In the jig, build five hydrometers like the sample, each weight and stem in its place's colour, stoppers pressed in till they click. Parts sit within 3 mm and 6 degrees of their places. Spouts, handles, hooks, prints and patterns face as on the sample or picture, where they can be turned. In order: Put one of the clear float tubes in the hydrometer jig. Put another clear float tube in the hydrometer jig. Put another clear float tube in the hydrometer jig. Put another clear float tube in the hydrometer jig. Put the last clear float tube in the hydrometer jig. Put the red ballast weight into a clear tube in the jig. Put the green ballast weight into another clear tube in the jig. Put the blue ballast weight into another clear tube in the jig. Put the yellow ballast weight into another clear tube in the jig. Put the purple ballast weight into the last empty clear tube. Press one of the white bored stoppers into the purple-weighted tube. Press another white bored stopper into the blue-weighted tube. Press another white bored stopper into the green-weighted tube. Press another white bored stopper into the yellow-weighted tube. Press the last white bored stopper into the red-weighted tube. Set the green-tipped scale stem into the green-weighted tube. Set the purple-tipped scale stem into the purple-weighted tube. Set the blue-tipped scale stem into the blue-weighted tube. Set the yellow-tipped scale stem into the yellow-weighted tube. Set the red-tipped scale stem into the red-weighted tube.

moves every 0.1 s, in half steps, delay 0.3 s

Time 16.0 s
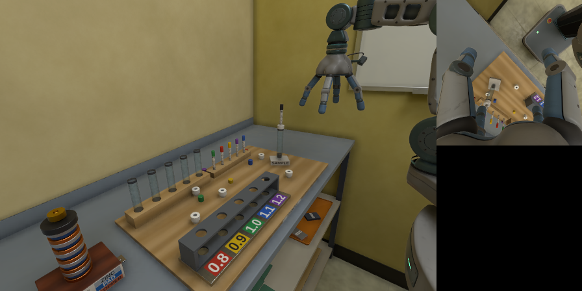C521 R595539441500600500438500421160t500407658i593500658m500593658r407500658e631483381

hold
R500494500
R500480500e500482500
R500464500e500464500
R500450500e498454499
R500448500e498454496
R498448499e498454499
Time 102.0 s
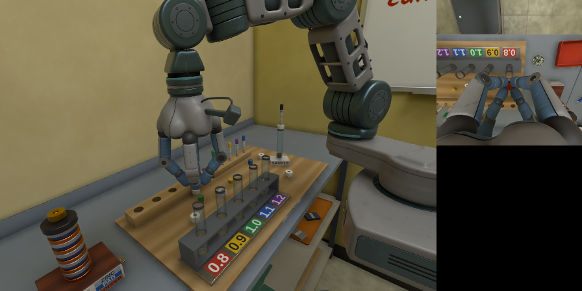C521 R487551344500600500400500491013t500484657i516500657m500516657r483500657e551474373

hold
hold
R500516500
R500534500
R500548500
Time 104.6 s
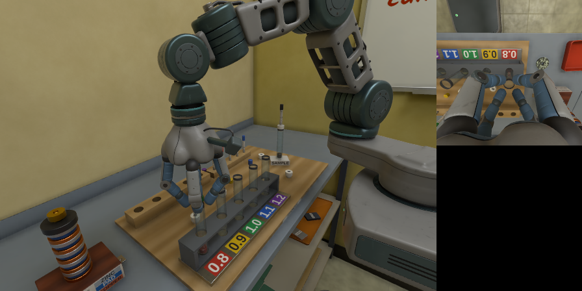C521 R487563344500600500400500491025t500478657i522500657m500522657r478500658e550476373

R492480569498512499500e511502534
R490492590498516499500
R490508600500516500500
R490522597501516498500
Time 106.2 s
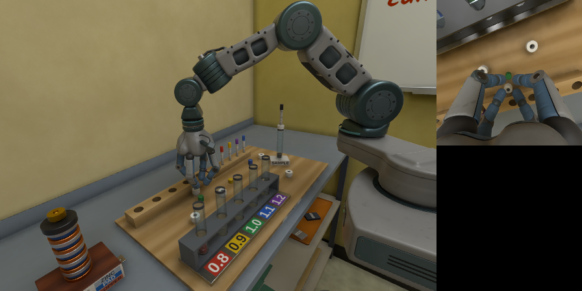C521 R481582396500600500404500526025t500478657i522500657m500522657r478500658e546485394

hold
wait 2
R500514500e496516502
R500528500e493520503
R502542501
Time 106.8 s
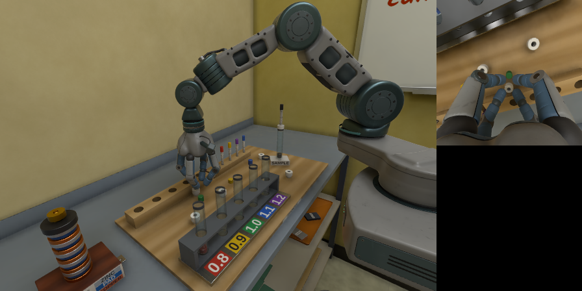C521 R481583397500600500404499526025t500478657i522500657m500522657r478500658e546485394

R500548500500500500500
R500544500
R500534500r501500500
R502524501t500503499i495500498m500495498r505500498
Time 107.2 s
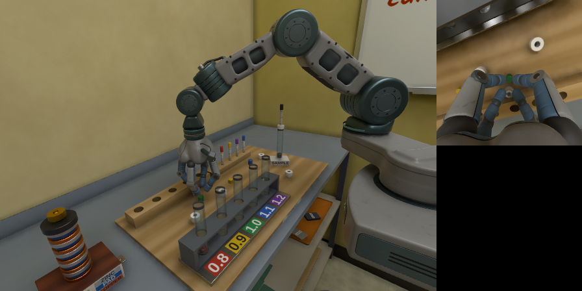C521 R481592397500600500403500526025t500478657i522500657m500522657r478500658e543489395

R500516500t500503500i497500500m500497500r503500500
Rt500502499i496500498m500496498r504500498
R500502500t500500501i500500501m500500501r500500501
Rt500501500i497500499m500497499r503500499
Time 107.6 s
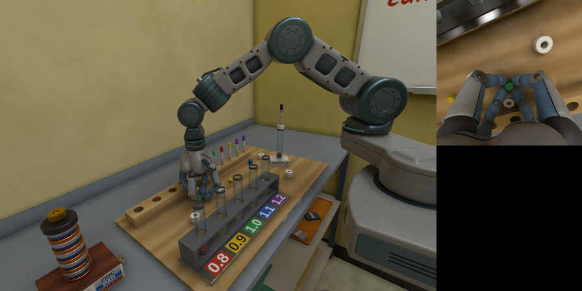C521 R481597397500600500403500526020t500480657i519500657m500519657r481500657e541492395

Rt500498501i502500501m500502501r498500501
R500494500t500502499i497500499m500496499r504500499
Rt500505498i492500497m500492497r508500497
Rt500508497i489500495m500489495r511500495
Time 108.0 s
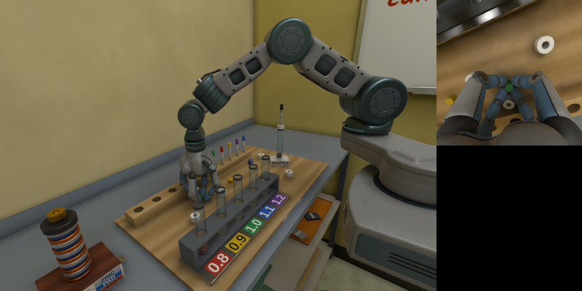C521 R481597397500600500403500526019t500480657i518500657m500518657r482500657e541492395

Rt500506497
R500498500
R500488500
R501476498
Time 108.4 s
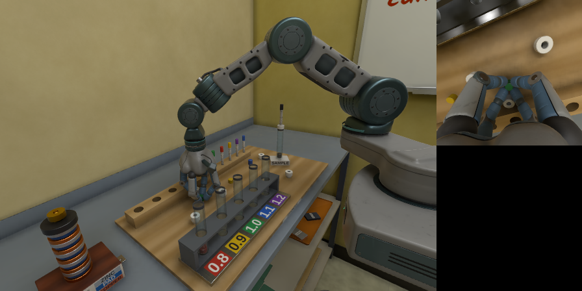C521 R481596397500600500404500526014t500483656i517500656m500516656r484500656e542491395

R512458489500494500500
R525440478500490500500
R534424467500486500500
R540414462498482499500
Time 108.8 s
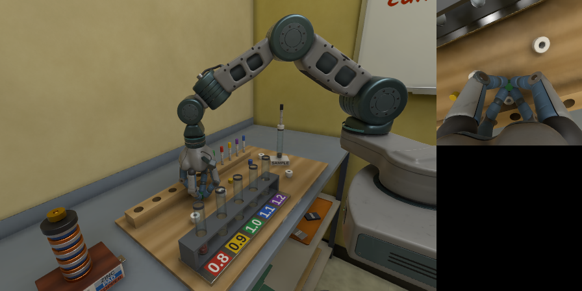C521 R482591396500600500403500525014t500483656i517500656m500516656r484500656e544488394

R544410460499480497500
R548412458501482498500
R551416453500482500500
R555422448498480499500
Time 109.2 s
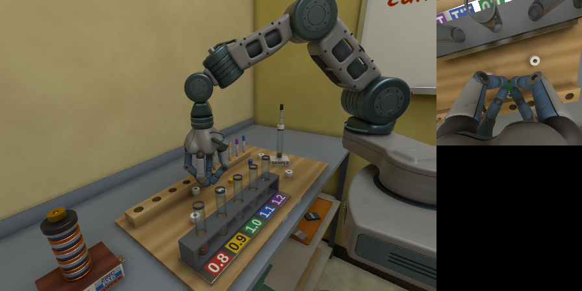C521 R490574388500600500401500513014t500483656i517500656m500516656r484500656e556477391

R559430445499482497500
R557438447499484497500
R546454456499486497500
R533470472499490497500
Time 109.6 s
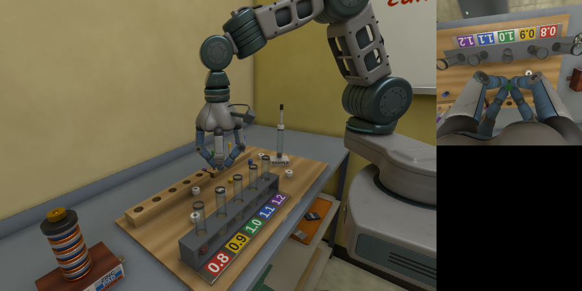C521 R502557377499600500400499499014t500483656i517500656m500516656r484500656e570469388

R515486486
R503496495500498500500
hold
hold
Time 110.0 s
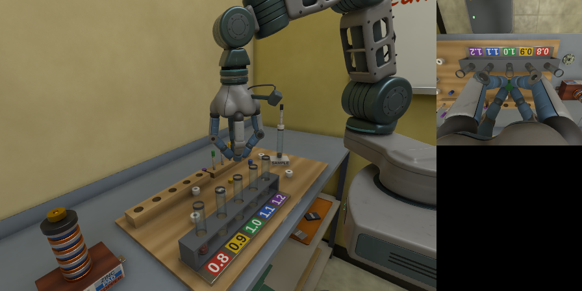C521 R509550371500600500400500492014t500483656i517500656m500516656r484500656e577466388

R500500500
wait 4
R500504500
hold
hold
R500500500
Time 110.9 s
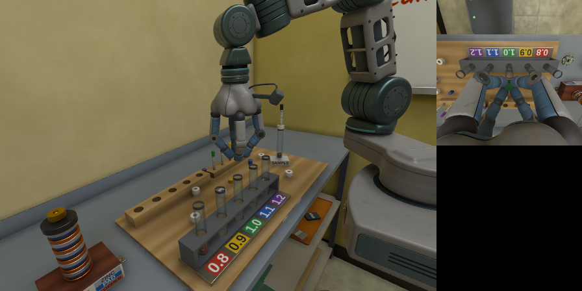C521 R509550371500600500400500491014t500483656i517500656m500516656r484500656e576466388

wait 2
R500512500
R500528500
R500542500e489514495
R498550499
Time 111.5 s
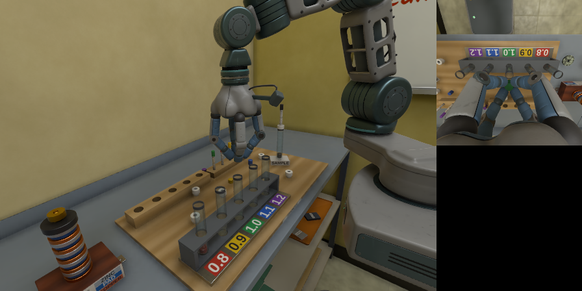C521 R509551371500600500400500491014t500483656i517500656m500516656r484500656e576466388

R500544500
R500528500
R500514500
hold
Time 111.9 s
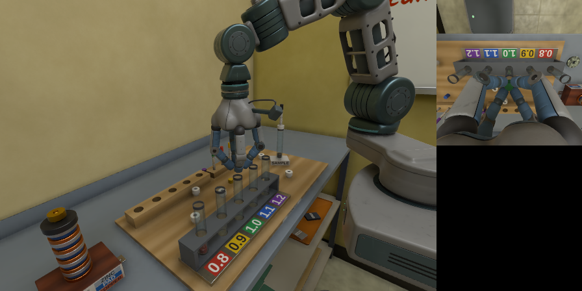C521 R509560371500600500400500492014t500483656i517500656m500516656r484500656e573468387

hold
Rt500504498m500492496
Rt500502499i496500498m500496498r504500498
Rt500499500i501500500m500501500r499500500
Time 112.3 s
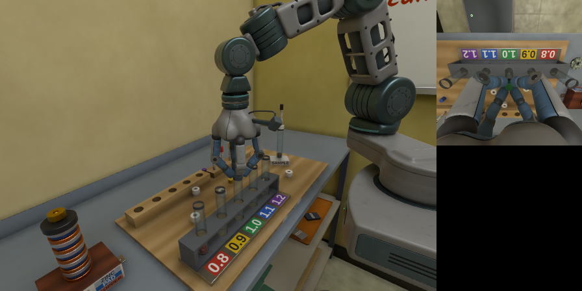C521 R509563370500600500400500491014t500482656i517500656m500516656r484500656e573469386

Rt500498500i502500500m500503500r498500500
Rt500497500i503500500m500503500r497500500
hold
Ri503500500m500503500r496500500
Rt500498501i503500501m500504501r496500501
Rt500498501i503500501m500504501
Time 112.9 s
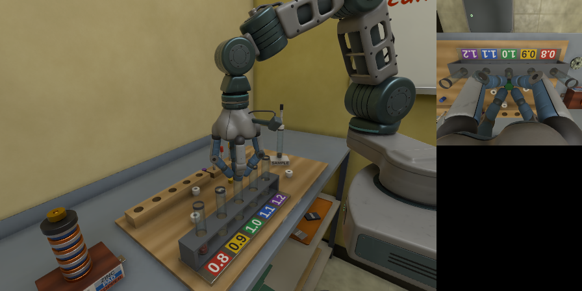C521 R509563370500600500400500491019t500480656i519500656m500518656r481500656e573469386

Rt500498501r498500501
Rt500498501m500502501
Ri501500500r499500500
Rr499500500
hold
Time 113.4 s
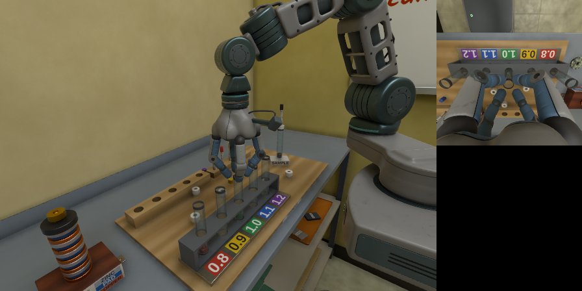C521 R509563370500600500400500491028t500476658i523500657m500524657r477500657e573469386

R500494500
R500486500
R504478515
R509476540
R516482569
R520494591
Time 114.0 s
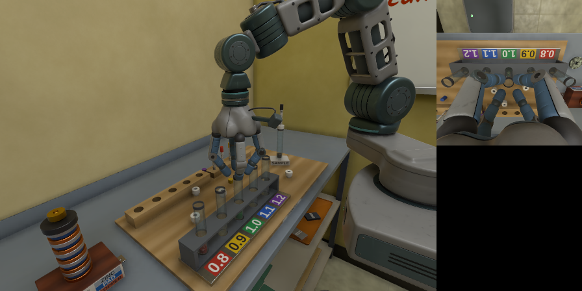C521 R509560371500600500400500491028t500476658i524500657m500524657r476500657e574468387

R521502604
R524508608
R525512606
R523516605
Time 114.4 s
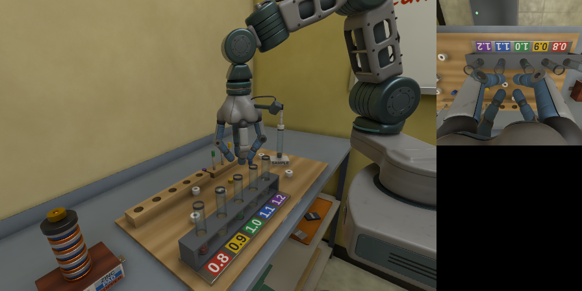C521 R513558389500600500400500491028t500476658i524500657m500524657r476500657e580467393

R521522604
R520528603
R522536599
R523542598e494524537
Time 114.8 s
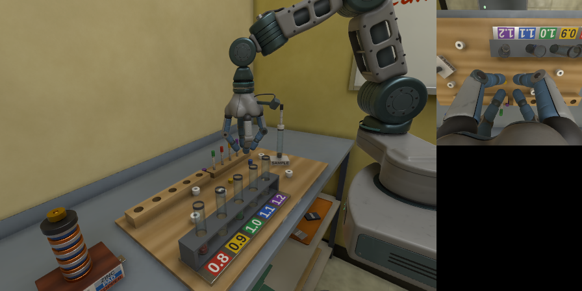C521 R519562415500600500400500491028t500476658i524500657m500524657r476500657e583467399

R522546597e492528540
R522546597e489530545
R518546594
R520546591
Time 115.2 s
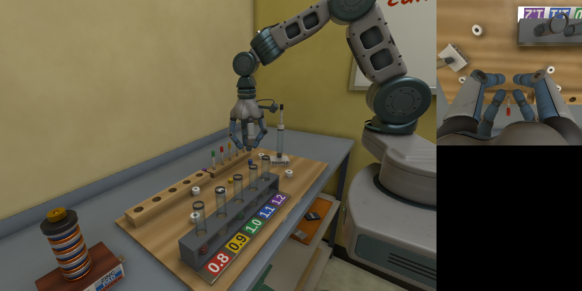C521 R524572436500600500400500491028t500476658i524500657m500524657r476500657e581472407

R516540576
R512528554
R506514531
R502504511
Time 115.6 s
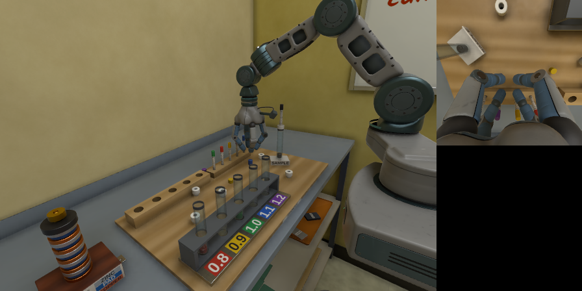C521 R527580452500600499400500491028t500476658i524500657m500524657r476500657e579478417

hold
hold
R500500500
hold
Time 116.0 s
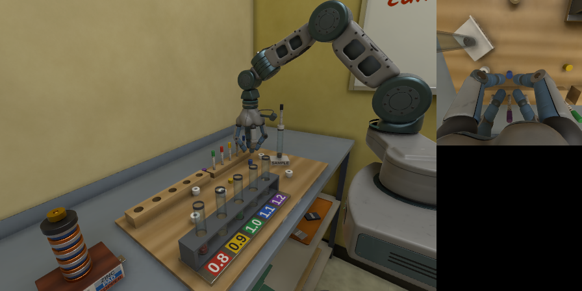C521 R528582456500600500400500491028t500476658i524500657m500524657r476500657e578480419

hold
R500502500
R500514500
R500528500
R501542498
R501548498
R500544500
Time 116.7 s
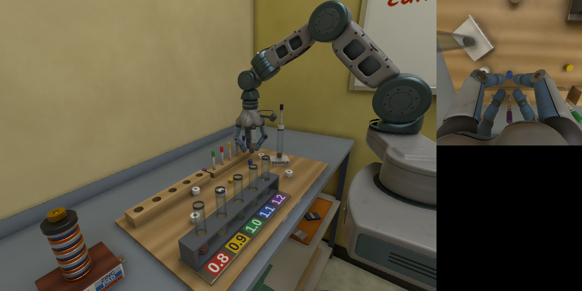C521 R528585456500600500400500491028t500476658i524500657m500524657r476500657e577481420

R499536502t500501500
R500526500t500504498i496500498m500495498r505500498
R500516500t500503500i498500500m500498500r502500500
R498508499t500503499i497500499m500496499r504500499
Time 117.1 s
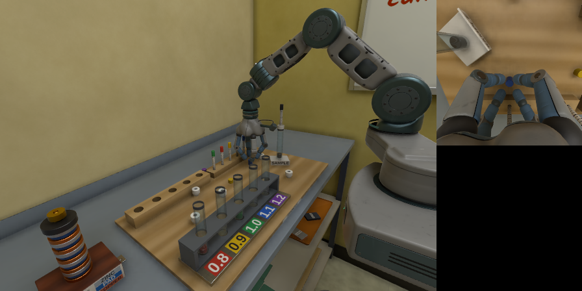C521 R528594456500600500400500492028t500476658i524500657m500524657r476500657e574485422

R498502499t500504498i493500497m500493497r507500497
Rt500501500i500500501m500499500r501500500
Rt500502499i497500499m500496498r504500498
Rt500505498i494500497m500493497r507500497
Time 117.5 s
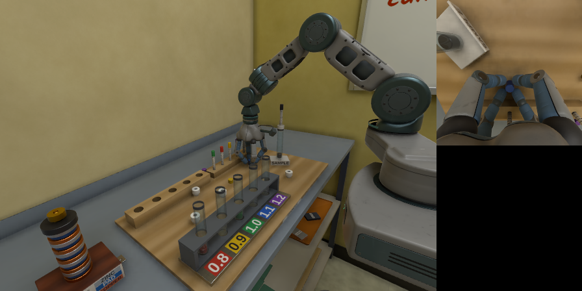C521 R528597456500600500400500491019t500480656i520500656m500519656r481500656e573486423

Rt500505498i493500497r507500497
R500498500t500503500i496500499m500496499r503500499
R500488500t500502500r503500499
R501476496t500502499i496500498m500496498
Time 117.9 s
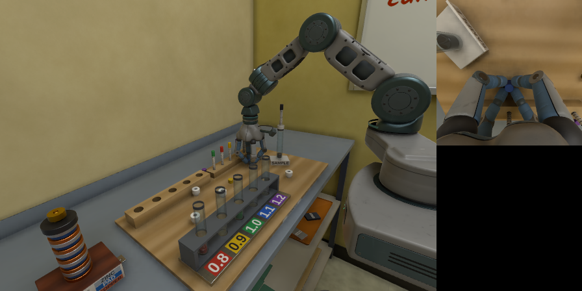C521 R528596456500600500400500491015t500483655i518500655m500517655r484500655e573486423

R498464474t500503498r504500498
R496456449
R493446425
R492438412e527462446
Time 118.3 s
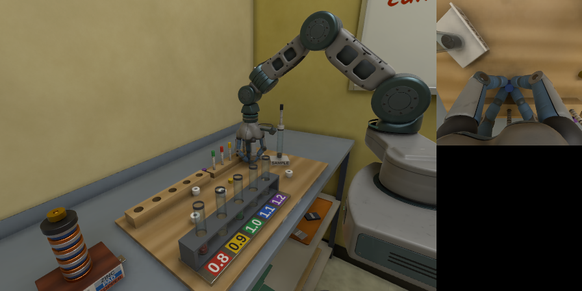C521 R528593455500600500400500492015t500482656i518500656m500517655r483500655e575483421

R491434410m500495498r505500498e531464446
R493434411t500504498i494500497m500494497r506500497
R492438408i493500497m500493497r507500497
R490440404
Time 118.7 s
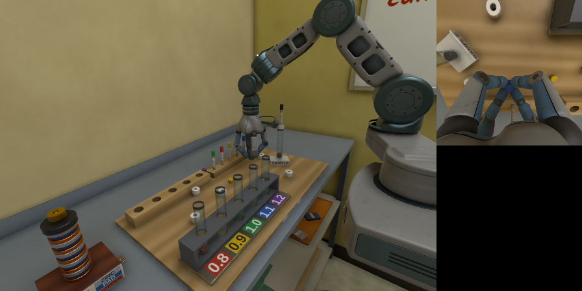C521 R526579437499600501400500492015t500483656i518500655m500517655r483500655e580474409

R490444404
R491446402
R490450401
R489452398
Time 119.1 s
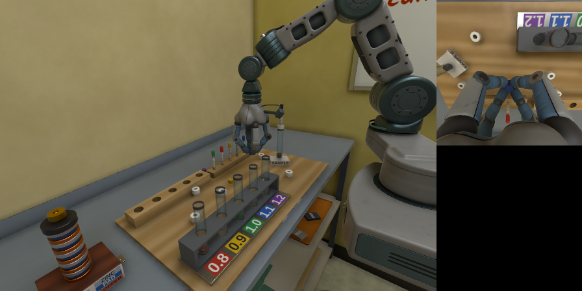C521 R524566417499600501400500492014t500483656i517500655m500516655r484500655e586468400

R491454400
R491456407
R492466427498500499500
R495478451
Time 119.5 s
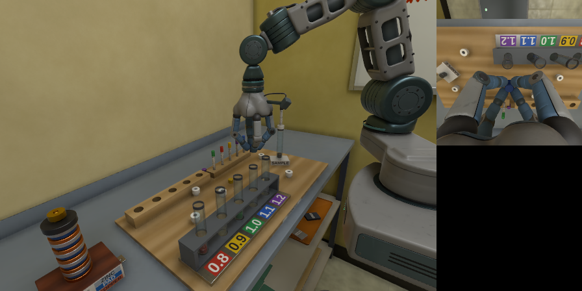C521 R522557398500600501400500492014t500483656i517500655m500516655r484500655e590464394

R498490474
hold
hold
hold
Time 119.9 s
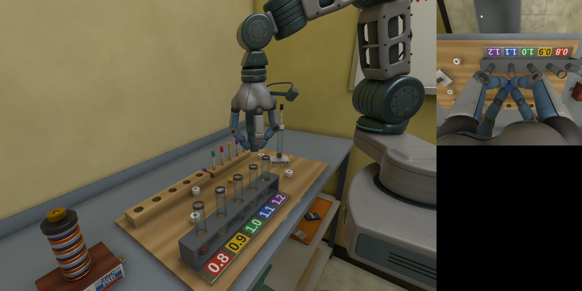C521 R521551384500600500400500492014t500483656i517500655m500516655r484500655e589464392

hold
hold
hold
R499518502
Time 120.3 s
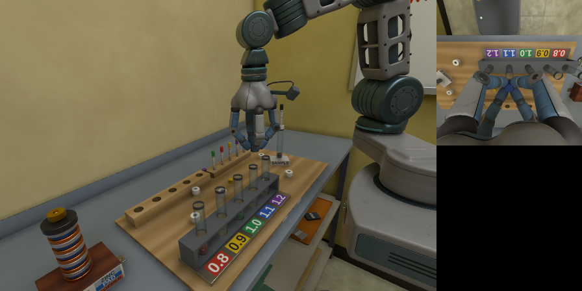C521 R521551384500600500400500492014t500483656i517500655m500516655r484500655e589464392

R496538502
R497548501
R500546500
R502536501
R502524501
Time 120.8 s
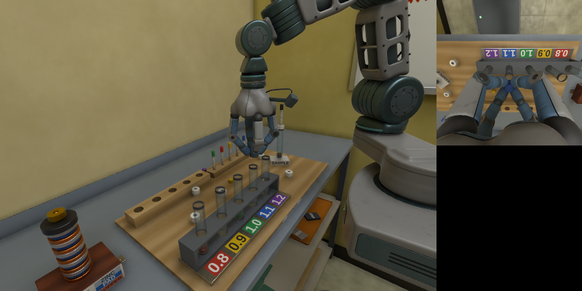C521 R520557384500600500400500492014t500483656i517500655m500516655r484500655e586464391

R500512500
hold
hold
Rt500503499i495500498m500495498r505500498
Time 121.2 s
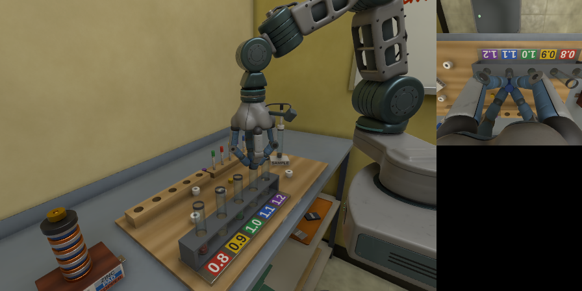C521 R520563384500600500400500492014t500483656i517500655m500516655r484500655e584465391

Rt500501499i498500499m500498499r502500499
Rt500499500i501500500m500501500r499500500
Rt500497500i503500500m500503500r497500500
Rt500497500i503500500m500503500r497500500
hold
Rt500497501i503500501m500504501r496500501
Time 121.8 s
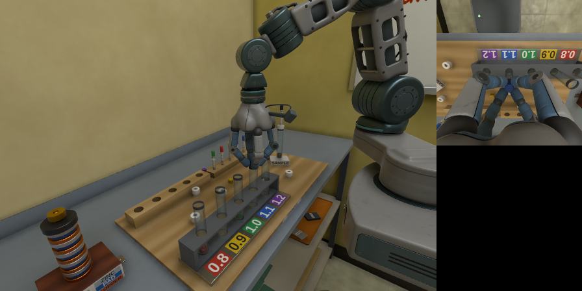C521 R520563384500600500400500492017t500482656i519500656m500517656r483500656e584465391

Rt500497501i503500501m500504501r496500501
Rt500497501i503500501m500504501r496500501
Rt500497501i503500501m500503501r497500501
hold
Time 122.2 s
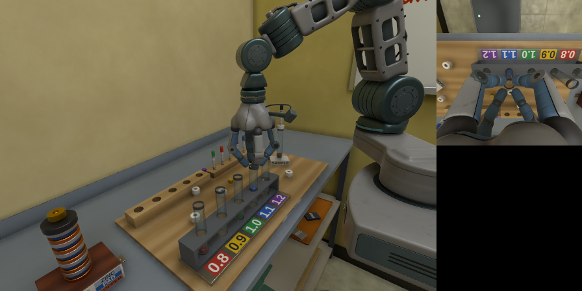C521 R520563384500600500400500492024t500478656i522500656m500521656r479500656e584465391

Rm500502501r498500501
hold
R500498500
R500490500
R498480503
R491474520
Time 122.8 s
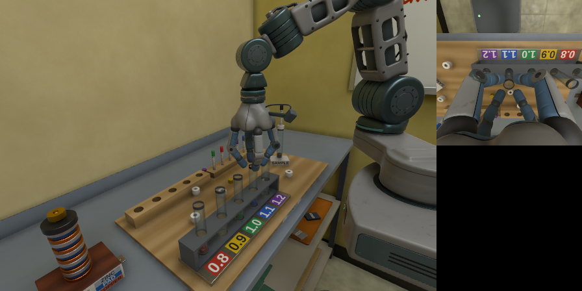C521 R520563384500600500400500492031t500475657i525500657m500525657r475500657e584465391

R484476542m500499500r501500500
R475492565t500503499i495500498m500494498r505500498e485512514
R471514579t500499500i501500500m500499500r501500500e473520518
R472540577t500503499i496500499m500496498r504500498
